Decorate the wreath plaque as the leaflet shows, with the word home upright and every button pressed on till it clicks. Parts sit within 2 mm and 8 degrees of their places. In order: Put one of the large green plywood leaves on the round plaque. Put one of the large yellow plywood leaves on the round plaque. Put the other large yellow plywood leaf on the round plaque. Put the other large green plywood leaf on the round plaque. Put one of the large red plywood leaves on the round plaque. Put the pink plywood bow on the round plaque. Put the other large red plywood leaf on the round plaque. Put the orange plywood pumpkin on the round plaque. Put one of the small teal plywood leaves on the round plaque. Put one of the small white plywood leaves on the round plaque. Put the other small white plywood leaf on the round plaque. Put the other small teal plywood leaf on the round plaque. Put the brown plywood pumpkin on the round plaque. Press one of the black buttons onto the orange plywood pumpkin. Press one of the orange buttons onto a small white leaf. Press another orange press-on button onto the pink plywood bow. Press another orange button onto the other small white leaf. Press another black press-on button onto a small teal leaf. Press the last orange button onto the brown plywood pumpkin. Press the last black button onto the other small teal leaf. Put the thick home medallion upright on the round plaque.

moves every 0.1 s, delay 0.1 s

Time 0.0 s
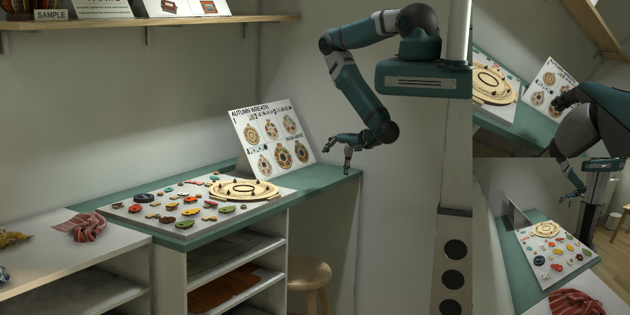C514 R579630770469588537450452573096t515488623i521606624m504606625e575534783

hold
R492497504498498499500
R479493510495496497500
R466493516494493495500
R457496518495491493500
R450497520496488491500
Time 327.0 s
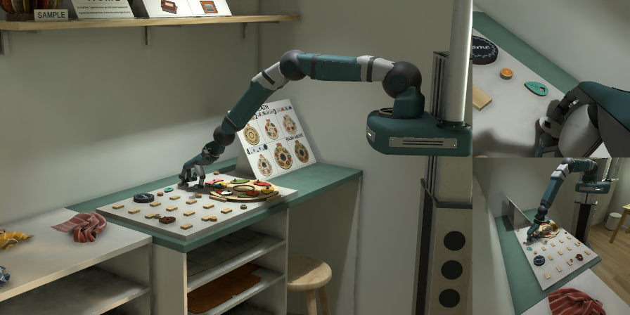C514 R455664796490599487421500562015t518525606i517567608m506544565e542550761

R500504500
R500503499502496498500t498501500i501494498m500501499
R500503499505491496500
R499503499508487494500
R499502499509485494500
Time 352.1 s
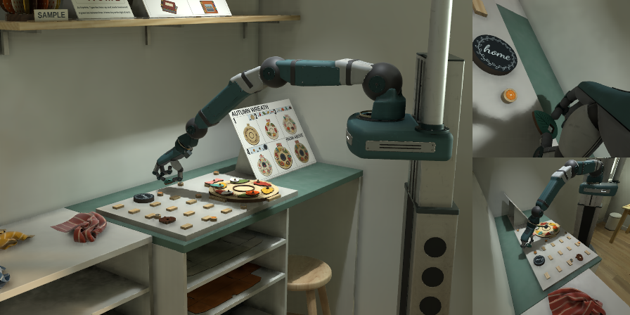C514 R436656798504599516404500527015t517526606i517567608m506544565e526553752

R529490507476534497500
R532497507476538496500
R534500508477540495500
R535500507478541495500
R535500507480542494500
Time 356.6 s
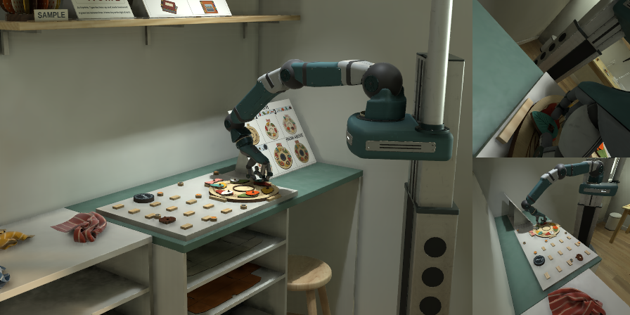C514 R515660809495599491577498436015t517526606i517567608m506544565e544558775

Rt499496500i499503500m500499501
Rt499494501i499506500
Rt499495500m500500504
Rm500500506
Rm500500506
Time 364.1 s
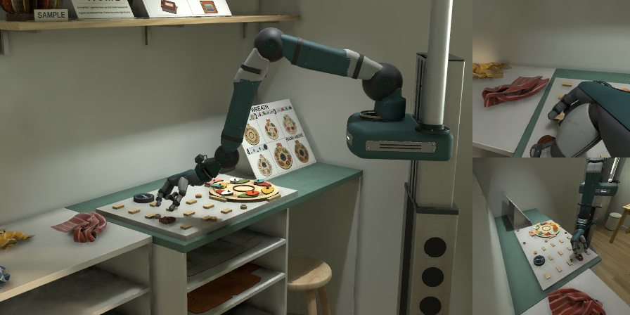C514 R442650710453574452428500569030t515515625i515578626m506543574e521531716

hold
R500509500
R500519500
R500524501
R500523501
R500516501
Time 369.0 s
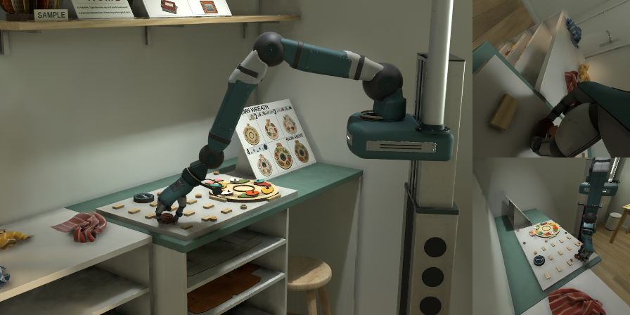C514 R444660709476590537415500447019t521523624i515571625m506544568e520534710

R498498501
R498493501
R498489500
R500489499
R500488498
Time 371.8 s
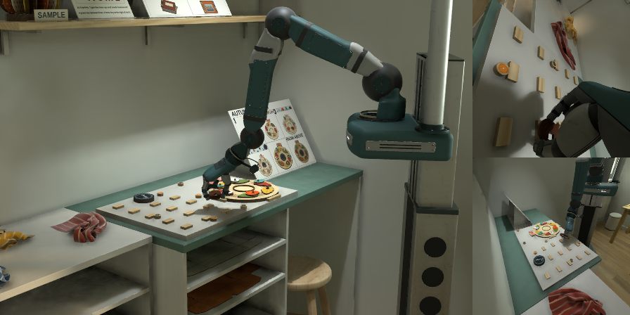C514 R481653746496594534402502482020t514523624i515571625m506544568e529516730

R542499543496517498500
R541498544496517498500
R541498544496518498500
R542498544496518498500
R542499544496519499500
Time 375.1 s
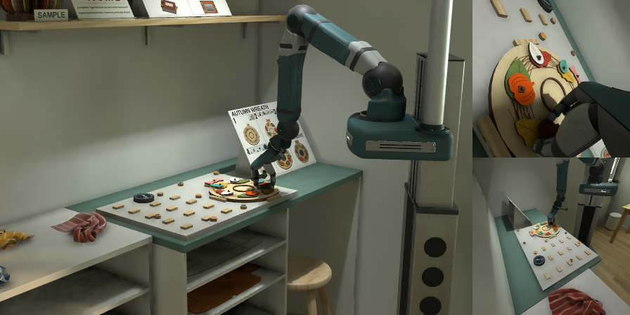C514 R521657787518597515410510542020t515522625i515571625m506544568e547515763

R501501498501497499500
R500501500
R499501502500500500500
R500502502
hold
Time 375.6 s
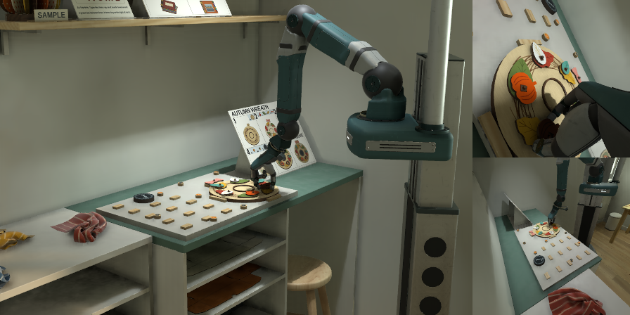C514 R521657787518597517408511539020t515523625i515571625m506544568e547515763

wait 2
R501500499
R501498499
R501498499499501500500
R501499499499502500500
hold
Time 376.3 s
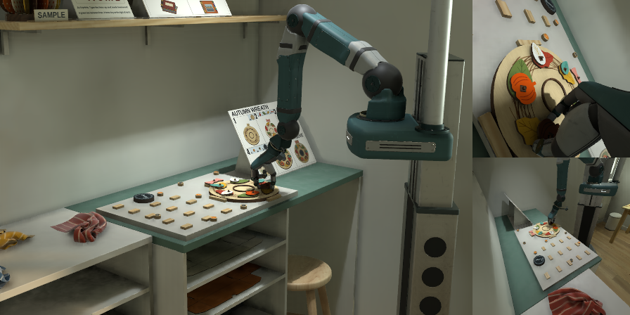C514 R521657786518597517409511539020t515523625i515571625m506544568e547514762

R500501501
R500502501
R500502501
hold
R500502500
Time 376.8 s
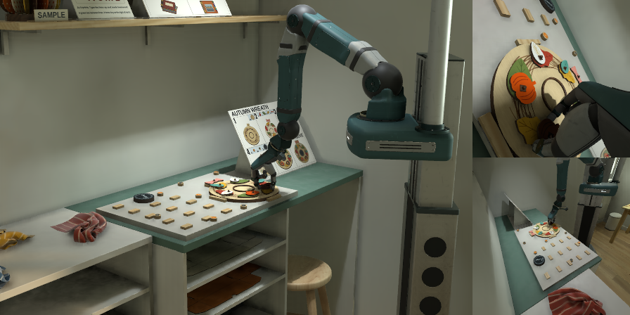C514 R521657787518597516409511540020t515523625i515571625m506544568e547515763

hold
R500502500500501500500
hold
hold
Rt500504499i500498500
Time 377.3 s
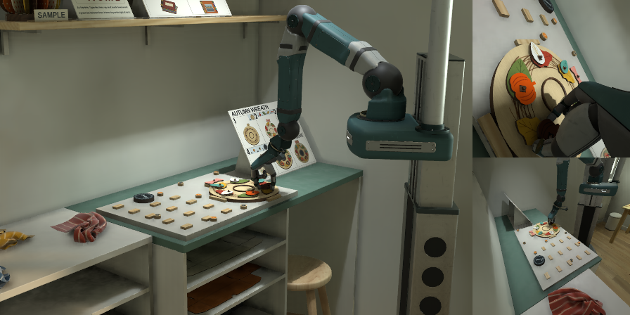C514 R521657787518597516409510541020t515522625i515571625m506544568e547515763

Rt500501500i500499500
Rt500499500i500501500
Rt500497500i500504500
Rt500495500i500506500
Rt500493499i500510500m500500502
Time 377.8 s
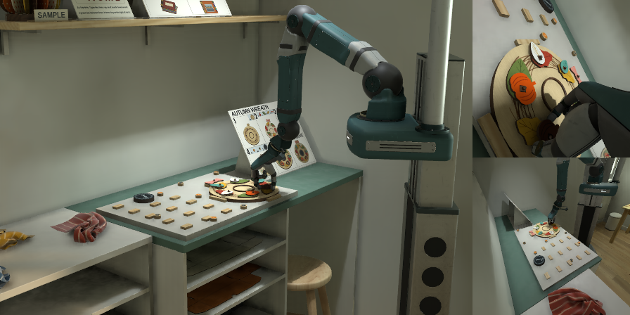C514 R521657787518597516409510541023t515519625i515571625m506544568e547515763

Rt500496500i500511501m500500505
Ri500511501m500500505
Ri501509501
R500502501t500501500i501509501m500500502
Ri501508500
hold
Ri500507500
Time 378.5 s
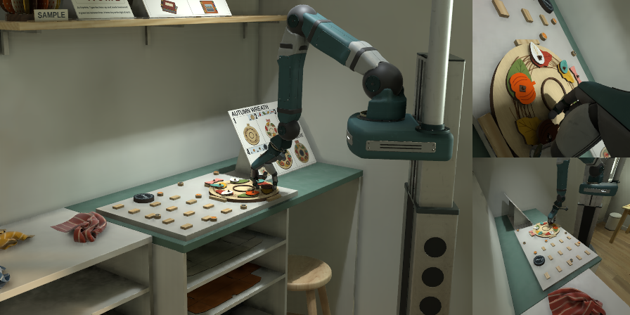C514 R521657787518597516409510541031t515515625i515578625m506543574e547515763

R500501501t500496500i500511500
R500495500i500512500
R500488500
R499483501
R500483500i500498500
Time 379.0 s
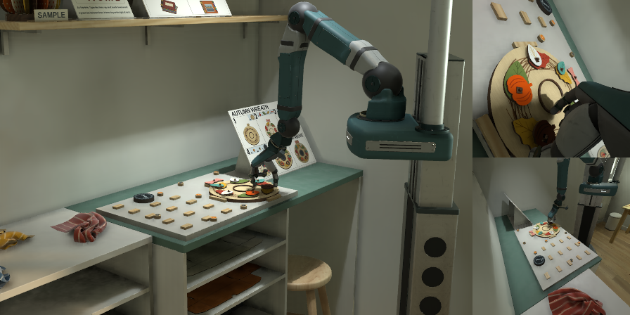C514 R521655787518597516409510541040t515512625i515589625m506543574e548513762

R501490500i500493500
R500496501i500492500
hold
R500500500500500500500
hold
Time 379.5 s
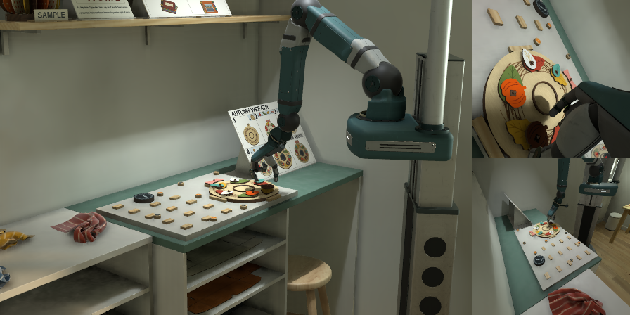C514 R521650787518597516409510541037t515511625i515583625m506543574e550508760

hold
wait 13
R501499501499504502500t500503500i500496500
R502497503497509504500
R504495505495516508500
R506493507494522511500t500499500
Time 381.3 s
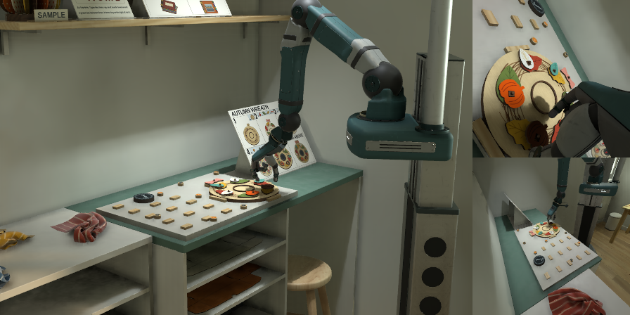C514 R521650787516598513412509546034t515513625i515579625m506543574e551508760

R508492508493525513500t500506499i500492499m500500499
R508492508493525513500t500502500i500499500m500500501
R506495507494519510500t501509499i501492499m500500499
R504497505496512507500t500499500i500504501m500500501
R503499502498506503500
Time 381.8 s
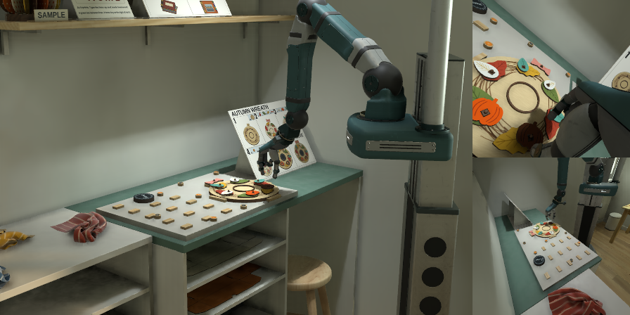C514 R524646790498600497435501576026t515517624i516574625m506543574e555506763

R502499501
hold
hold
R500509499503500503500
R501518498506499505500
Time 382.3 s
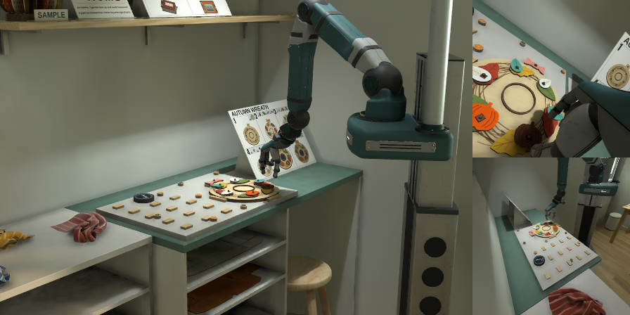C514 R524646791495600496440500580030t515516624i515578626m506543575e556506763

R501523497506499504500
R501522498505499503500
R500516499
R500510500501500501500
hold
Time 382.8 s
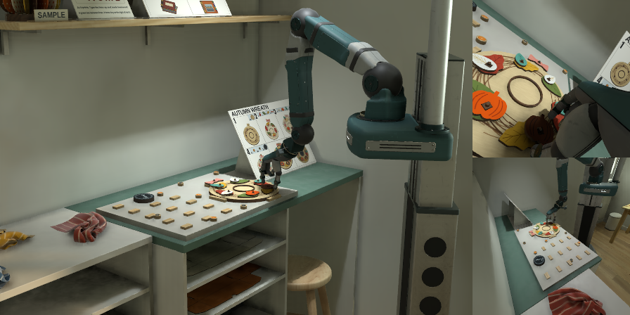C514 R524656790488599504439490578030t515516624i515578626m506543575e550518768

hold
hold
R500500501
R500501501
hold
hold
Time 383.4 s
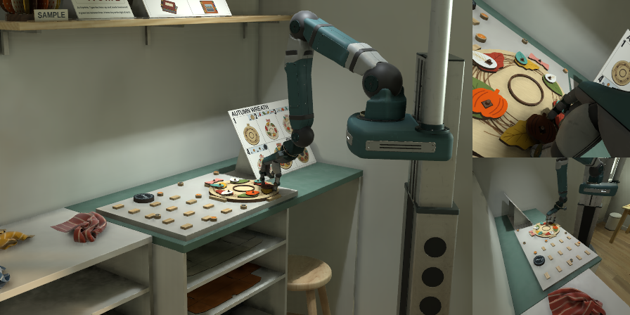C514 R524657790488599504439490579030t515516624i515578626m506543575e550519769

hold
Rt500505500i500494500
hold
Rt500505500i500494500
Rt500499500
Rt500503500i500495499m500500499
Rm500500497
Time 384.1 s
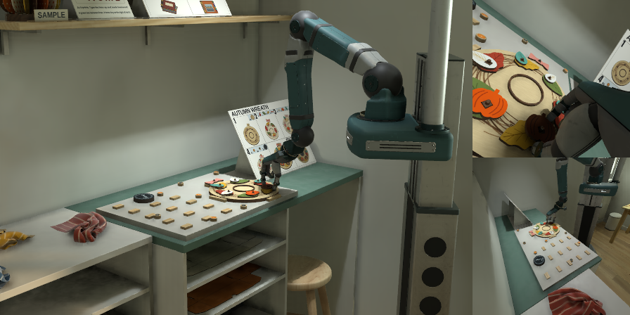C514 R524657790488599504439490579025t515519624i515573626m506543575e550519769

Rt500505500i500495499
Rm500500497
R500499500m500500497
R500497500m500500497
R500492500i501495499
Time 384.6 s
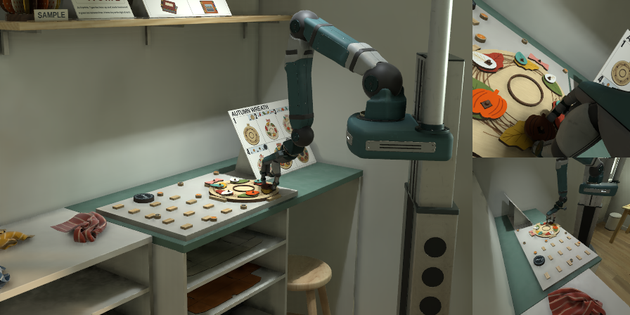C514 R524656791488599504439490579022t515521625i515572625m506543570e550519769

R500486500
R500483499
R500483500t501504499i500496500
R500487500
R500493500
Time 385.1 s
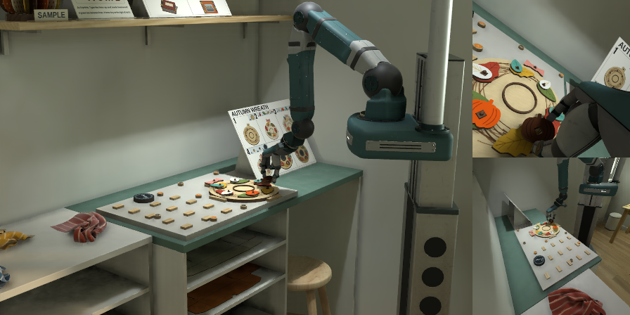C514 R524649791488599504439490579021t515521624i515571625m506543569e553513766

R500498500
hold
hold
R495501494500499501500
R490503486498498502500
R481505473496497503500
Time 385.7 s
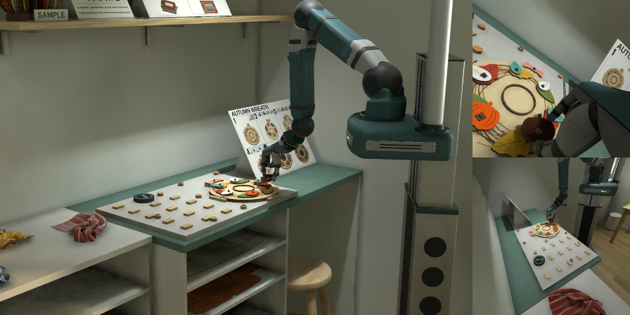C514 R524648790488599504439489578021t515521624i515571626m506543569e553511765

R473507462495496505500
R468508455494495506500
R466508452493495505500
R465509451492495505500
R464509451492495505500
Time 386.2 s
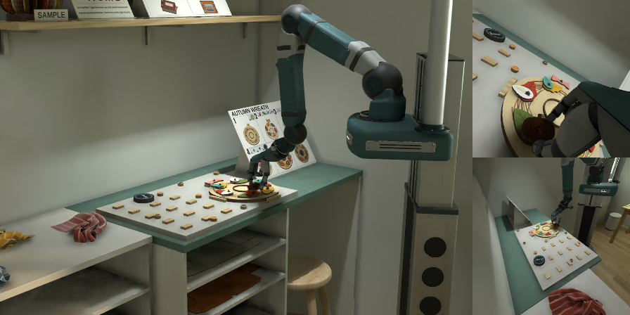C514 R511652770481598493434492575021t515521624i515571626m506543569e541515756

R465509451492495504500
R465508451492495504500
R466509453492496503500
R469509457492496503500
R480509471
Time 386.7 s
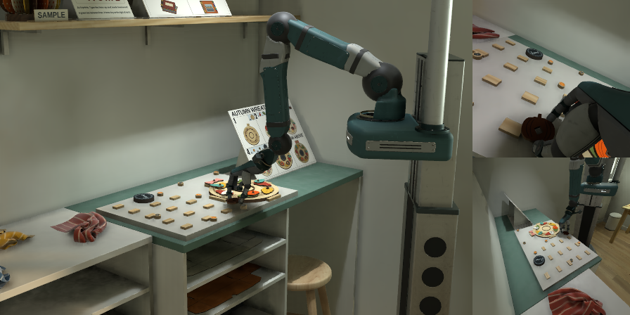C514 R493656745475594477428498569021t515521624i515571626m506543569e530520740

R491509486498499501500
R498507496
R500505499
R499502499502497498500
R498500499504493496500
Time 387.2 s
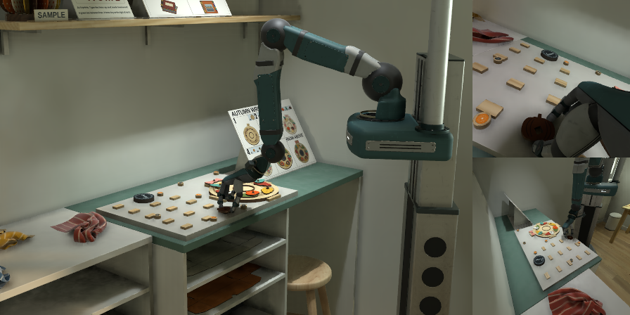C514 R488660737474593472426500568021t515521624i515571626m506543569e526525734

R498500499507490494500
R498500499508487494500
R499499498509485493500t499504500i501495499
R499499498510484493500
R498500499511483494500
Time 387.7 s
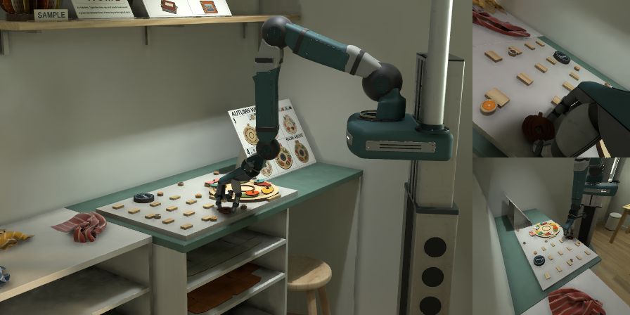C514 R488661737486597480416500555021t515521624i515570626m506543569e527522733

R498500499511482495500
R499500498511483495500
R499500497510484496500
R500500497509486498500
R500500498508488499500
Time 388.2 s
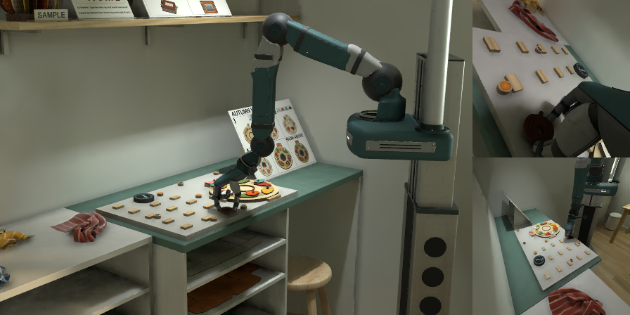C514 R488661737500600499403500525021t514521625i516570625m506543569e527520731

R500498499
R500496500501498499500
R500492500
R500488500500500500500
R500487500
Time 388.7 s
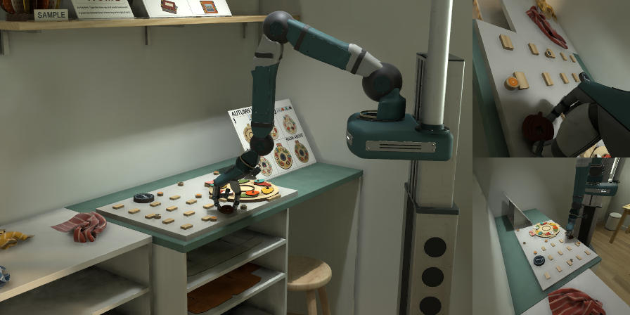C514 R488659737501600507401500514021t514521625i516570625m506543569e528519730

R500489500
R500493500
hold
Rt501504499i500497499
hold
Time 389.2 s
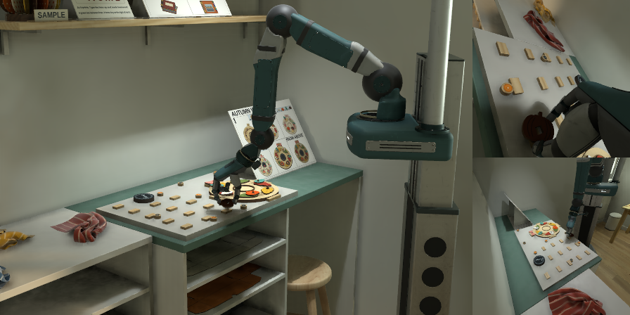C514 R488654737501600507401500514021t514521625i516570625m506543569e530515729

R500500501
R504499506499503500500
R509499514498506500500
R517498526497511500500
R524498537496516500500
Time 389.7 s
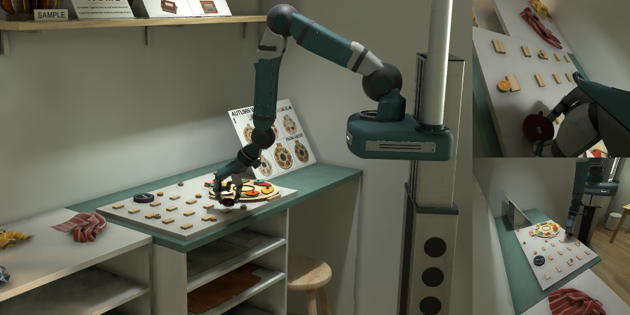C514 R489654739501600506402500518021t515521624i515570625m506543569e531514731

R529498543495520500500
R530498546495521500500
R531498547495522501500
R532498547495522501500
R532497547495522501500
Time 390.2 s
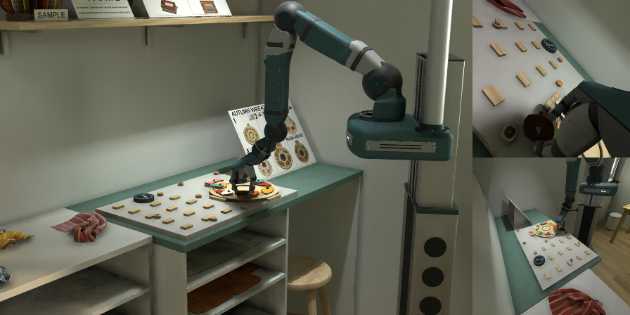C514 R503653760501600496414503550021t515521624i515570625m506543569e538512746

R533497547495522501500
R533498546496522501500
R533499545496521502500
R530501541496519501500
R525503534497516501500
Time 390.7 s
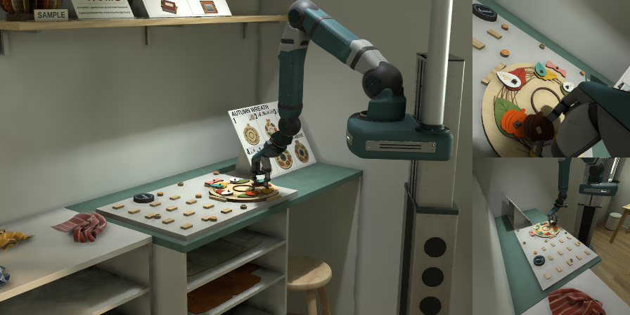C514 R518652783495599487439507579021t515521624i515570625m506543569e549511761

R516506521499509501500
R507507509500503500500
hold
R501501501
hold
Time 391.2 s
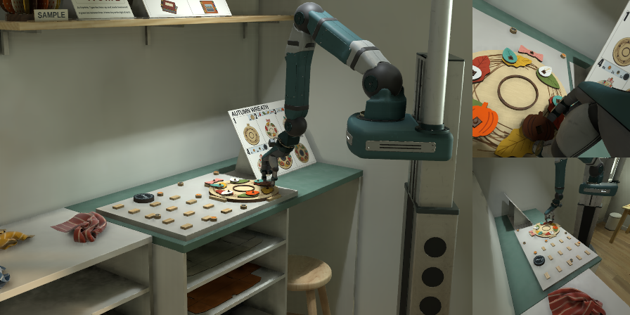C514 R524654792492599485451509587021t515521624i515570625m506543569e553513767

hold
R500503500
R501506499501499499500
R501506499
R500504500
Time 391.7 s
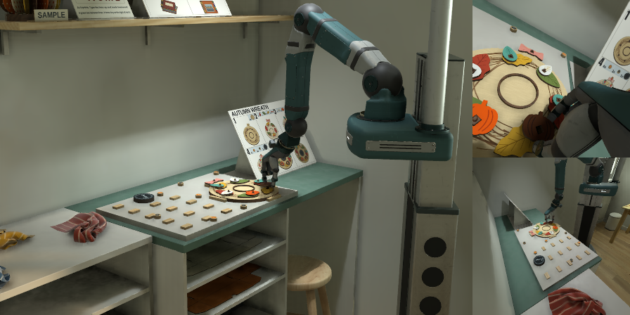C514 R524655792492599486451509587021t515521624i515570625m506543569e553514768

R499502500500500500500
R500502500
R500502500
hold
R500501500
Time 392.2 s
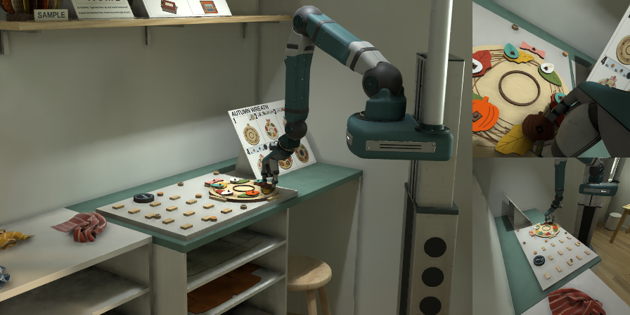C514 R525657792493599486450509586021t515521624i515570625m506543569e553516769

R500502500
hold
hold
Rt501503500i500497500
Rt500501500i500499500
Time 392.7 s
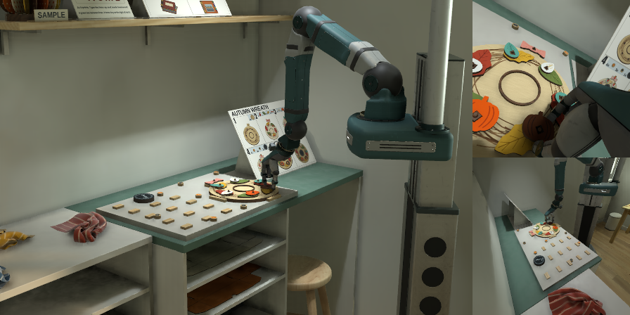C514 R524658792493599486450509586021t515521624i515570625m506543569e552516769

Rt500499500i500501500
Rt500497500i500503500
Rt500494500i500505500
Rt500494500i500508500m500500503
Rt500497500i500509500m500500504
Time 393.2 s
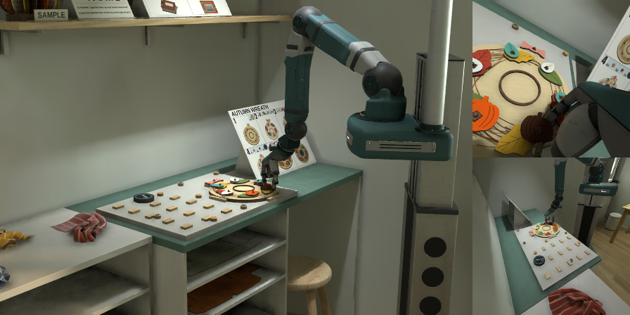C514 R525658792492599486450509586026t515517624i515573625m506543569e552516769

Ri500508500m500500504
Ri500506500m500500503
Ri500505500
Ri500504501
hold
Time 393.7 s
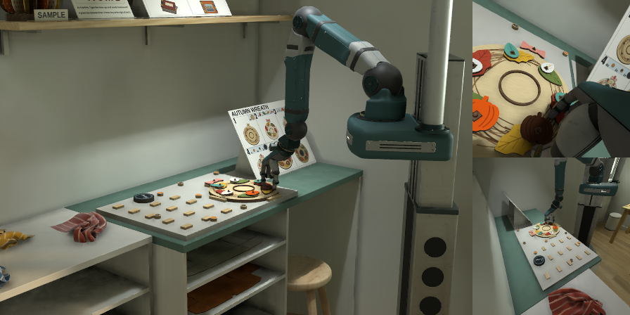C514 R525658792492599486450508586032t515515624i515580625m506543574e552516769

hold
R500495500i499503500
R500489500
R500485500i500499500
R500486500i500497500
R500491500i500496500
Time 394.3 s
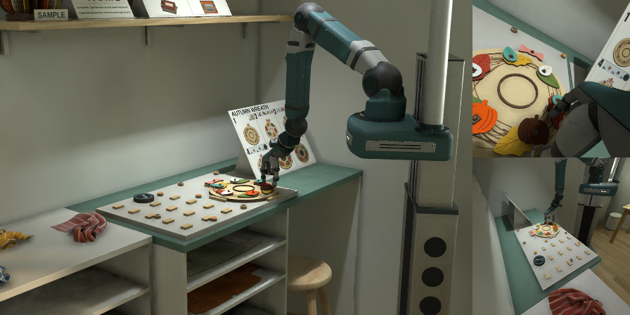C514 R525654792492599486451508586033t515515624i515582626m506543574e554512767

hold
hold
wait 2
Rt500497501i501504501m500500505
Rt500489501i503513501m499502521
Rt501480500i506520500m498523542
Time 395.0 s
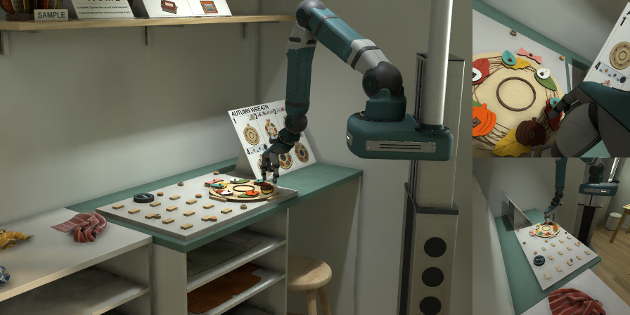C514 R525651792493599486451509586034t514513625i515581626m506543578e555510766

Rt501478498i506518499m499555543
Rt500484498i506514498m501553527
Rt500492498m502537508
Rm501517500
hold
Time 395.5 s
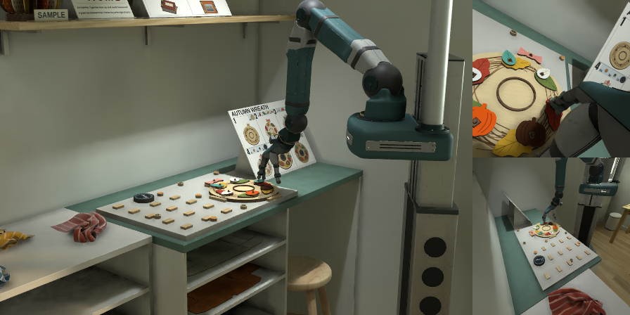C514 R525651792493599486451509586096t515488623i523604625m506601626e555510766

Rt500504501i500498500m500500499
R497500495500498500500t500517501i500488500m500489499
R494499488501495500500t500516501i500489500m500489500
R488499476502490499500t500512500i500492499m500488500
R481498465503485499500t500512500i500491499m500488500
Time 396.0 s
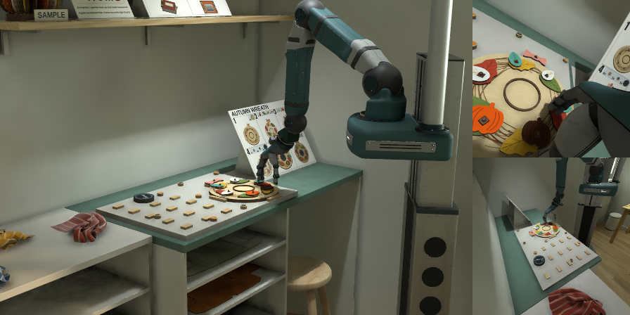C514 R523651789493599487447508584075t515504624i523592626m506595625e554510765

R476498456504481499500t500514500i500488500m500488500
R474498452505479499500t500513500i500488500m500488500
R474498450505479499500t500510500i500488500m500488500
R474498449504479500500t500508500i500489500m500488500
R475498449504479500500t500502500i500498500m500498500
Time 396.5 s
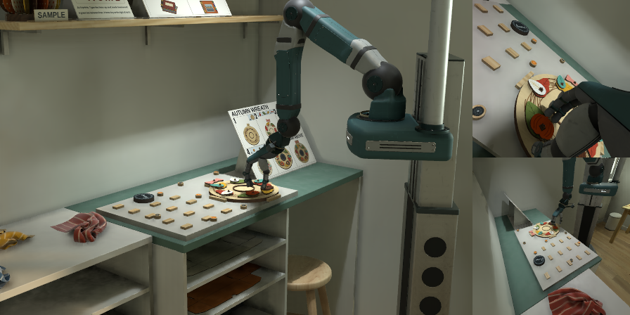C514 R512650766499600494421503561040t515521625i523575625m506575625e544509753

R475499452504480500500t500499500i500499500m500499500
R480499461503484500500t500504499i500497499m500497499
R486499472502489500500t500501500i500499500m500499500
R492499484501494500500t500505499i500498500m500498500
Rt500499500i500500501
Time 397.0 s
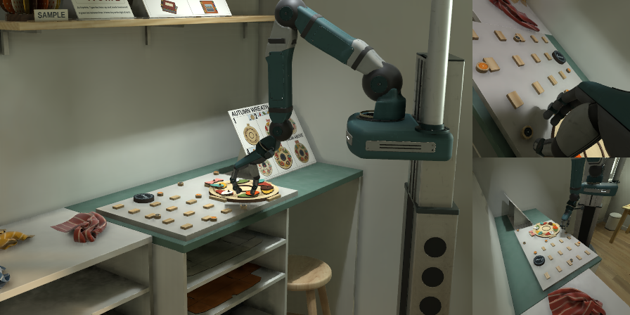C514 R503650748500600500407500536032t515524624i523571625m506571625e537509739

Rt500506499i500497499m500497499
Rt500499500i500499500m500499500
Rt500504499i500497499m500498499
Rt500497501i500500501m500500501
hold
R500500499
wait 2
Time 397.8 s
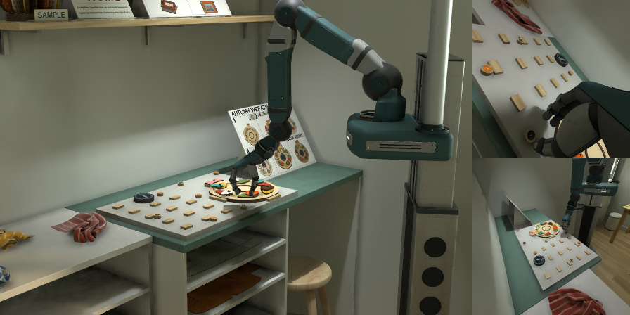C514 R502650746500600500407500536030t515524625i523569626m506569626e536509738

R499510500
R499520500
R498525499
R499523499
R500516500
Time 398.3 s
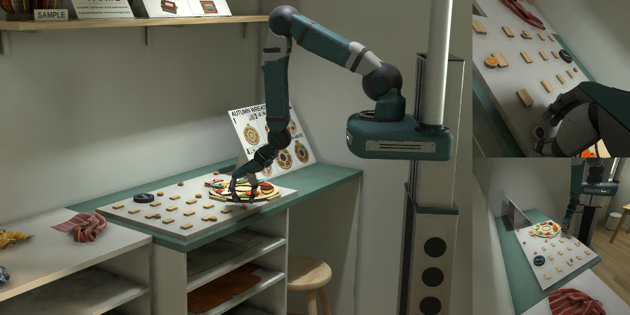C514 R502657746500600500406500535030t515524625i523569626m506569626e532515739

R500509500
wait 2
R500500500
R500500500500500500500
Rt500506500i500493500m500494500
hold
